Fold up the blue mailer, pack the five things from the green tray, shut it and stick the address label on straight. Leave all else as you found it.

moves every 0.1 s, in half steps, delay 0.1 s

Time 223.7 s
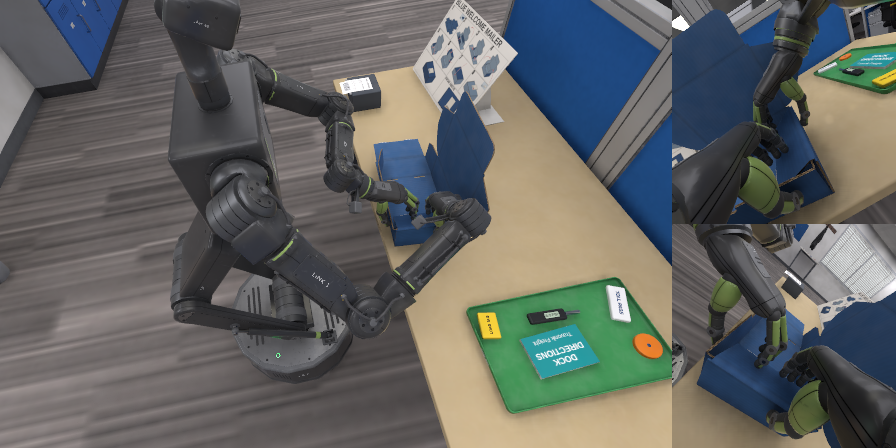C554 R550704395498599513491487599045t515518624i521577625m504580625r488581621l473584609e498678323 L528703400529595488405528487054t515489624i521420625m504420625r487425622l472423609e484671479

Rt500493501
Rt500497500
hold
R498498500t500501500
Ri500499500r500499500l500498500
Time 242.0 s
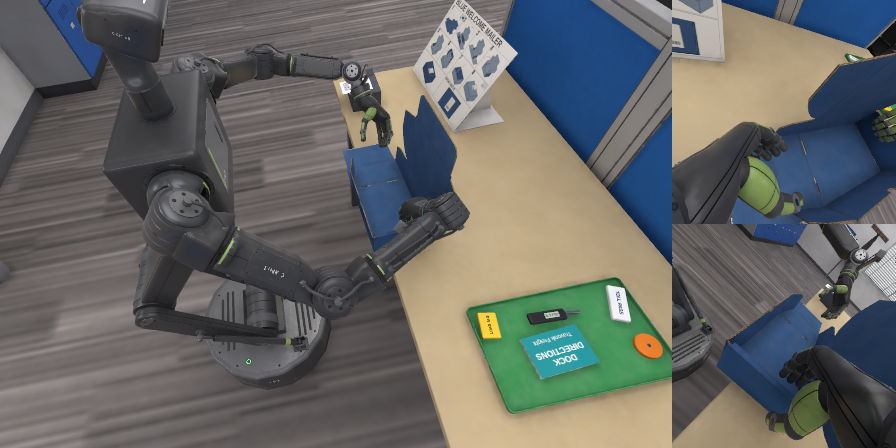C554 R533698389502600500469500595056t515511624i521583625m504583625r488583622l472586610e483666328 L515698474480555419409458494059t515491624i521416625m504416625r487416622l472414609e426653520

R474448545503520492500
R468474563505530489500
R465486572506534487500
R468486569506532487500
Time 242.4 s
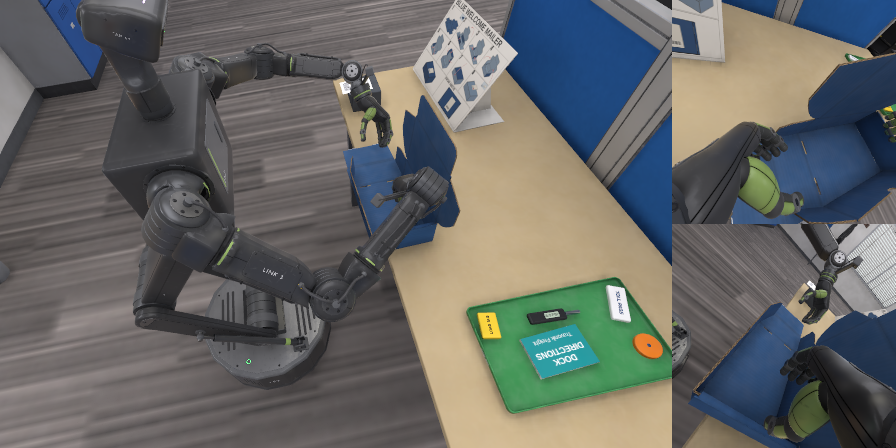C554 R528690402509600502488499599059t515510624i521584625m504584625r488584622l472587609e480670329 L515698474480555419409458494059t515491624i521416625m504416625r487416622l472414609e426653520

R477490542505520491500
R490494513
hold
R500498496
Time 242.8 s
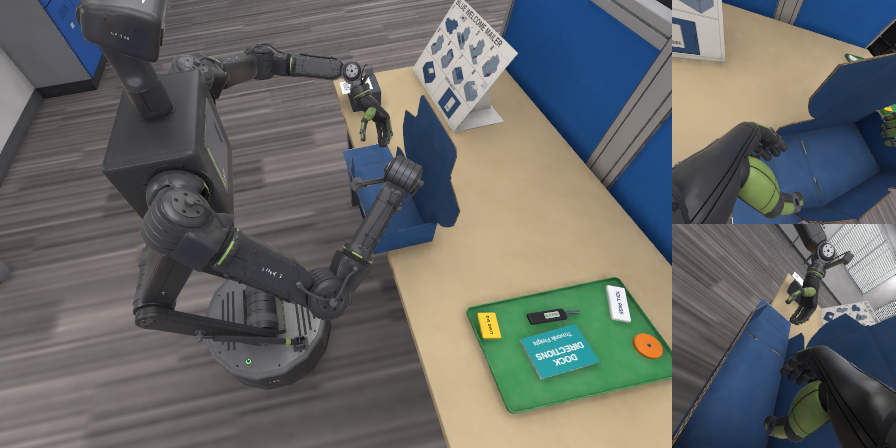C554 R525689408514599503497498600059t515510624i521584625m504584625r488584622l472587609e479672331 L515698474480555419409458494059t515491624i521416625m504416625r487416622l472414609e427653520

hold
hold
hold
R497498496
hold
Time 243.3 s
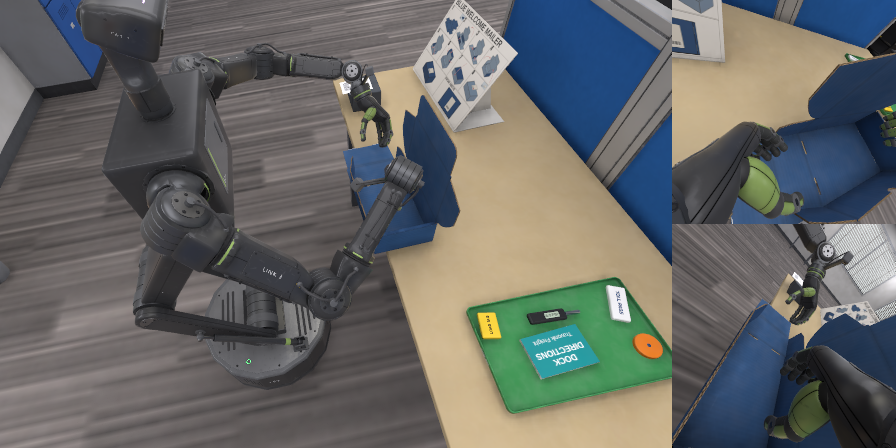C554 R525689408514599503497498600059t515510624i521584625m504584625r488584622l472587609e479672330 L515698474480555419409458494059t515491624i521416625m504416625r487416622l472414609e426653520

hold
hold
R500540498
R504580498
R514594502
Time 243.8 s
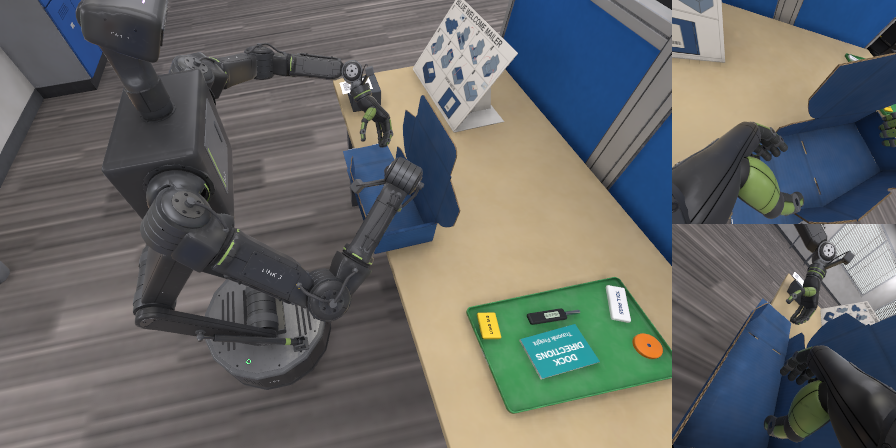C554 R525695407513599502497498600059t515510624i521584625m504584625r488584622l472587609e476675330 L515698474480555419409458494059t515491624i521416625m504416625r487416622l472414609e426653520

R524588505502498500500
R526576503
R522560503500500498500
R510546501
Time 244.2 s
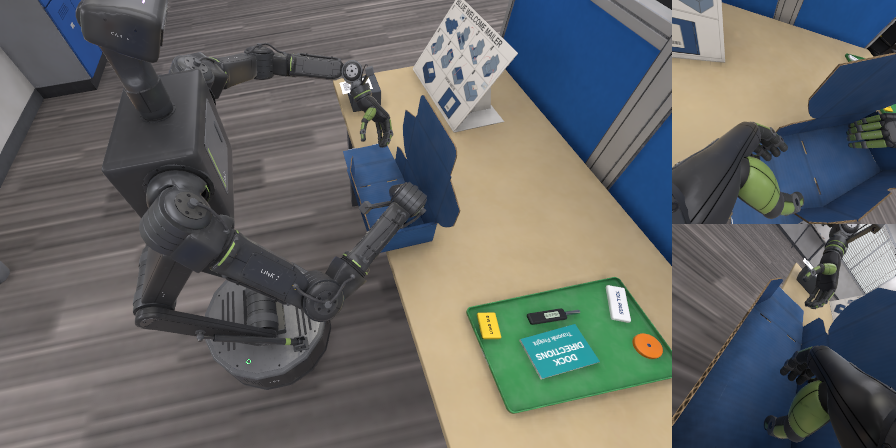C554 R531714408513599503496497600059t515510624i521584625m504584625r488584622l472587609e474678334 L515698474480555419409458494059t515491624i521416625m504416625r487416622l472414609e426653520

R500532500
R498522496
R499522494
hold
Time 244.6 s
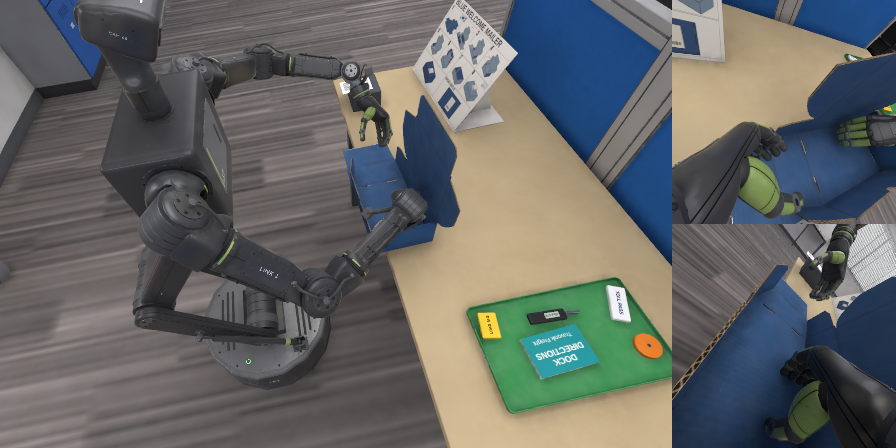C554 R531717409514599503496498600061t515508624i521584625m504584625r488584622l472587609e474679335 L515697474480555419409458494059t515491624i521416625m504416625r487416622l472414609e427653520

hold
Rt500503501 L532520518498498496500
L562538534495498491500
Ri500501501 L569538516493500489500
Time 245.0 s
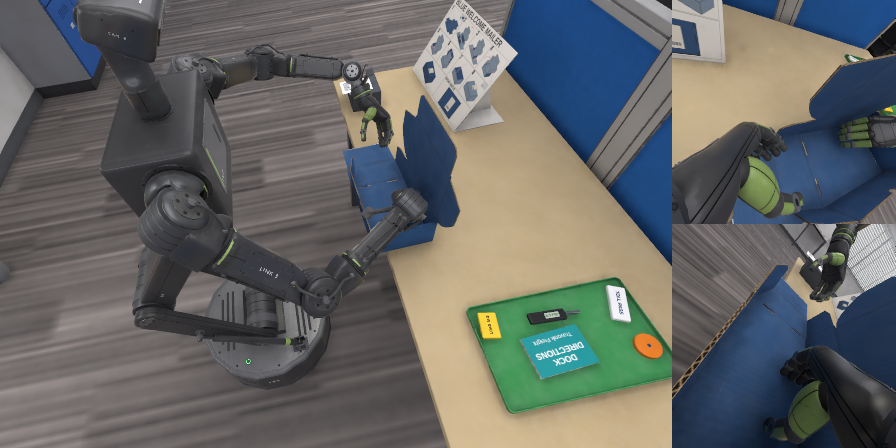C554 R531717409515599503497498600061t515508624i521584625m504584625r488584622l472587609e474679335 L519700477482555418408460493059t515491624i521416625m504416625r487416622l472414609e432656516

Rt500504500 L556526487493500491500
L529510457495500491500
Rt500503500i500499500m500499500 L497500439501496492500
Rt500507500i500497500m500498500 L465496443509490489500
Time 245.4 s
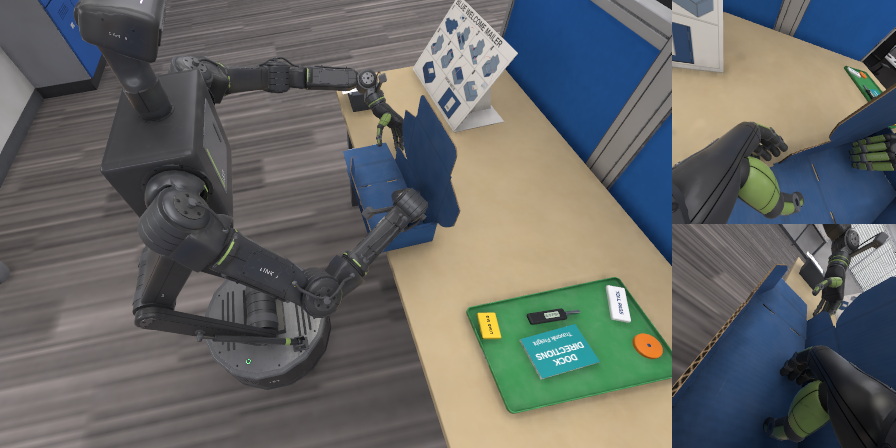C554 R532717409514599503496497600061t515508624i521584626m504584625r488584622l472587609e474679335 L529705473485552416406466496059t515491624i521416625m504416625r487416622l472414609e437661511

Rt500508500i500496500 L439496454514484488500e421484553
Rt500507500i500497500 L439496452516484488500
Rt500505500i500498500 L455496442515486490500
Rt500504500i500499500m500501500 L469496436513486492500e486478516
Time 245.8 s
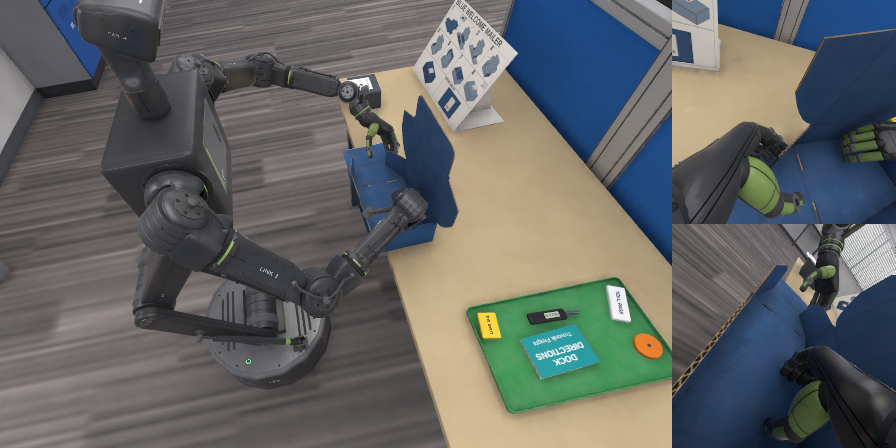C554 R532717409514599503496497600060t515508624i521583625m504582625r488584622l472587609e474679335 L518705462500562421405476482061t515491624i521414625m504416625r487415622l472414609e423656520

L484498432509484491500e500500500
Rt500503500 L494500429507482489500i501503500e498540480
L508502434505482489500e499570462
Rt500502500i499500500 L525502447503480490500i501503500e504576452
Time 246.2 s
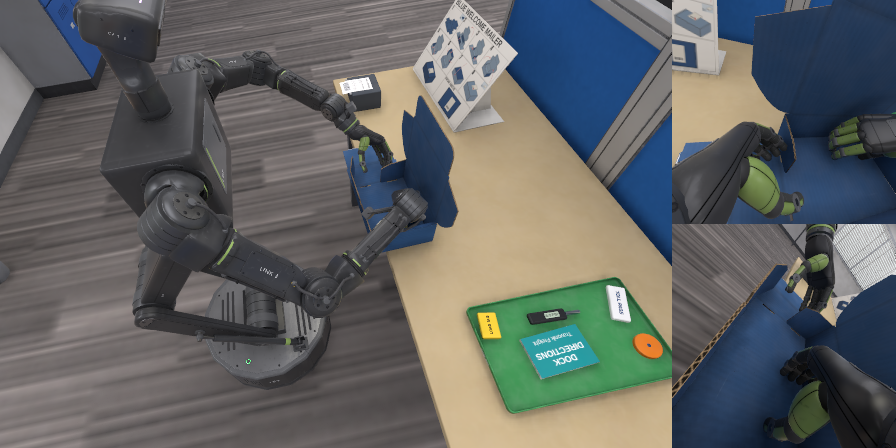C554 R532717409514599503496497600061t515507624i521583625m504583625r488584622l472587609e474679335 L515705448514567427406486469060t515491624i521416625m504416625r487415622l472414609e423663517

Rm500501500 L535504458501480492500e514564449
L542504467501484492500e522544454
L544506473503488494500i500499500
L546506473503490494500
